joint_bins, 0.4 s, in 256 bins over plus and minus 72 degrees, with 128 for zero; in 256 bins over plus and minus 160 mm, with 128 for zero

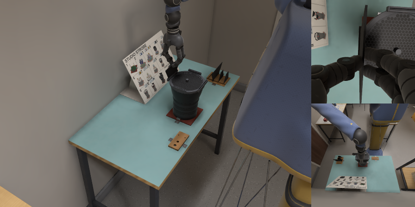R joints 99 53 -114 112 -74 1 -31, 664 -340 1078, -6 0 -100, -100 1 6, 0, tips 0 -10 175, 15 8 177, -15 8 177. Torso joints 924. Base. Camera -35 996 2070, 40 -65 -65, -85 -52 0

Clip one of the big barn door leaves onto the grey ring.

127 127 128 125 128 130 127 0 128 128 128 128 128 128 128 128 128 128 128 128 128
